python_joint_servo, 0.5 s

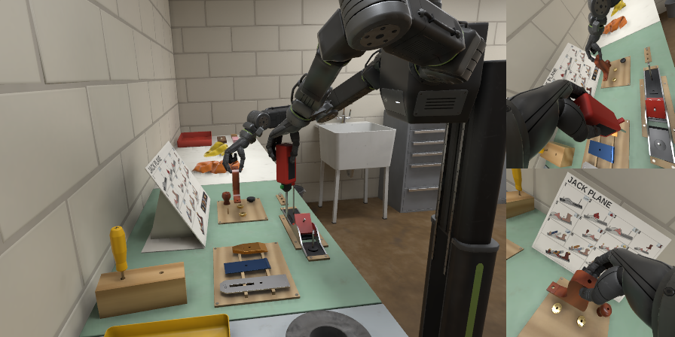R joints 48 38 -58 83 53 -49 30, 610 -159 1031, -4 24 -97, 98 21 1, 19, tips 12 23 104, 20 55 105, 5 55 105, -8 35 48, -18 34 44. L joints 112 47 -129 132 48 -40 69, 426 96 1137, -2 -2 -100, -79 61 0, 35, tips 5 -15 104, 19 -61 105, 5 -64 105, -11 -63 103, -24 -58 92. Torso joints 922. Base. Camera 427 993 1357, 10 -96 -27, -100 -9 -3
right.servo_j([0.834, 0.669, -1.005, 1.446, 0.922, -0.863, 0.527])
right.gripper.move(0.019)
right.move_thumb(0.012, 0.023, 0.104)
right.move_index(0.020, 0.055, 0.105)
right.move_middle(0.005, 0.055, 0.105)
right.move_ring(-0.008, 0.035, 0.048)
right.move_little(-0.018, 0.034, 0.044)
left.servo_j([1.951, 0.821, -2.260, 2.304, 0.834, -0.699, 1.196])
left.gripper.move(0.035)
left.move_thumb(0.005, -0.015, 0.104)
left.move_index(0.019, -0.061, 0.105)
left.move_middle(0.005, -0.064, 0.105)
left.move_ring(-0.011, -0.063, 0.103)
left.move_little(-0.024, -0.058, 0.092)
torso.move(0.922)
base.move(0.000, 0.000, 0.000)

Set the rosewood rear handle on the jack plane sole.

right.servo_j([0.717, 0.936, -0.934, 2.088, 0.805, -1.089, 0.890])
right.gripper.move(0.005)
right.move_thumb(0.014, 0.036, 0.101)
right.move_index(0.019, 0.049, 0.103)
right.move_middle(0.004, 0.048, 0.102)
right.move_little(-0.017, 0.034, 0.044)
left.servo_j([1.954, 0.820, -2.260, 2.304, 0.838, -0.700, 1.195])
left.gripper.move(0.020)
left.move_thumb(0.014, -0.057, 0.085)
left.move_index(0.017, -0.039, 0.097)
left.move_middle(0.004, -0.048, 0.100)
left.move_ring(-0.010, -0.056, 0.101)
left.move_little(-0.023, -0.058, 0.091)
